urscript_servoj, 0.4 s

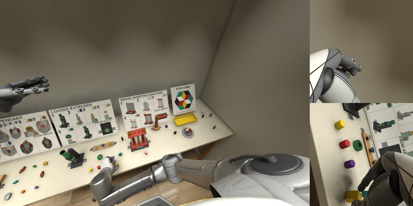R joints 30 -4 -88 79 -17 -89 57, 431 155 40, 23 -41 -88, 87 50 0, 9, tips 16 33 134, 16 69 135, 7 47 80, -11 44 71. L joints 10 66 -3 134 37 -32 133, 598 289 586, 44 -90 -1, -89 -44 12, 104, tips 9 10 133, 25 -112 135, 7 -113 135, -11 -113 131. Torso joints 914. Base. Camera 134 -22 799, 71 -23 -67, -30 -95 0
servoj([0.5179, -0.0765, -1.5309, 1.3828, -0.2916, -1.5534, 0.9967]) # right
rq_move(233) # right
set_thumb([0.016, 0.033, 0.134]) # right
set_index([0.016, 0.069, 0.135]) # right
set_middle([0.007, 0.047, 0.080]) # right
set_ring([-0.011, 0.044, 0.071]) # right
servoj([0.1727, 1.1558, -0.0538, 2.3463, 0.6445, -0.5667, 2.3177]) # left
rq_move(0) # left
set_thumb([0.009, 0.010, 0.133]) # left
set_index([0.025, -0.112, 0.135]) # left
set_middle([0.007, -0.113, 0.135]) # left
set_ring([-0.011, -0.113, 0.131]) # left
set_torso([0.914])
set_base([0.000, 0.000, 0.0000])

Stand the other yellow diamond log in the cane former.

servoj([0.5237, -0.0751, -1.5374, 1.3820, -0.2829, -1.5528, 1.0061]) # right
rq_move(244) # right
set_thumb([0.016, 0.037, 0.134]) # right
set_index([0.016, 0.066, 0.135]) # right
set_base([0.000, 0.000, -0.0001])
